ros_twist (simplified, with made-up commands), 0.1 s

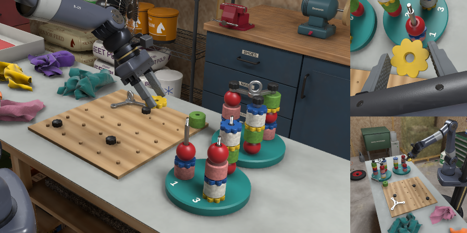R 519 35 233, 41 -44 -80, -73 -68 0, 57. Base. Camera 49 -909 719, 43 78 -45, 88 -47 4

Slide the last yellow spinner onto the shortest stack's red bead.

twist: {linear: {x: 0.119, y: -0.181, z: 0.007}, angular: {x: 0.02, y: 0.02, z: -0.38}}
gripper: {position: 0.047}
cmd_vel: {linear: {x: 0.000, y: 0.000}, angular: {z: 0.00}}
